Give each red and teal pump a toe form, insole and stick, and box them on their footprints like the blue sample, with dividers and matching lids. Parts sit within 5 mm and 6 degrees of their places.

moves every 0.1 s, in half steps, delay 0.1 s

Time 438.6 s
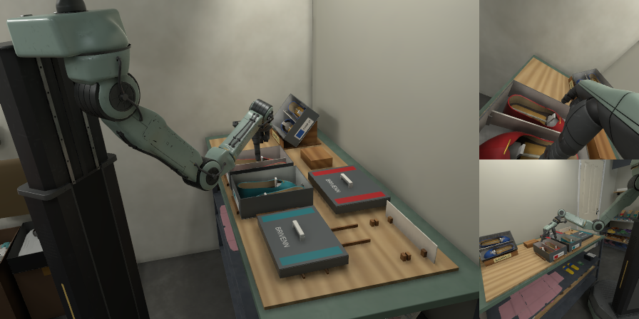C525 R508657615499599513507487599083t519487647i520625648m508553590r487549580e460632515

R501498496500504500500t500508502i500491502
R503498491500508500500t500511502i500488502
R503498491502510500500t500513501i500487501
R505496491502510500500t501511500i500489500
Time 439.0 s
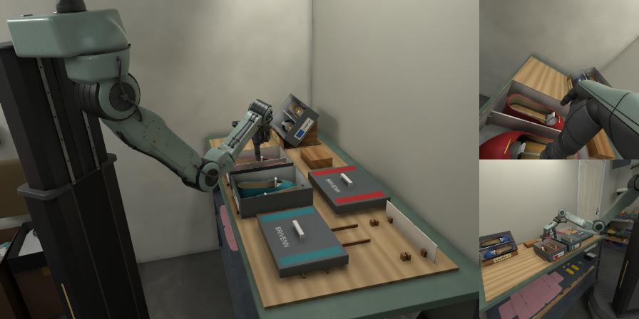C525 R509657614499599513512487598065t519498649i520613650m508553590r487549580e459633513

R506496485500514500500t501509500i500490500
R505496481502520500500t500509500i500490500
R505496479502522500500t500510500i500490500
R507496479502522500500t500510500i500490500
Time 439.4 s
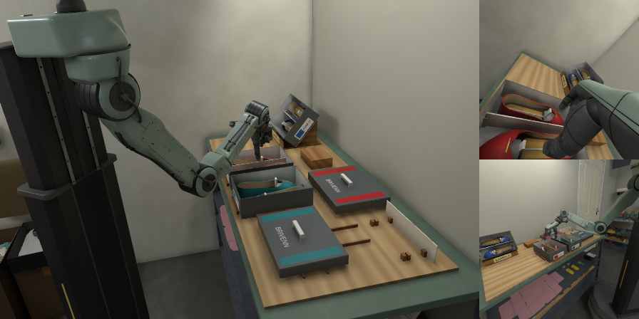C525 R510656610501599515525486596047t520511649i520599650m508553590r487549580e456636510

R509496476502526500500t500509500i500489500
R508498474502530498500t500509500i500489500
R508498472502530498500t499509500i500489500
R508498471502530498500t500510500i501489500
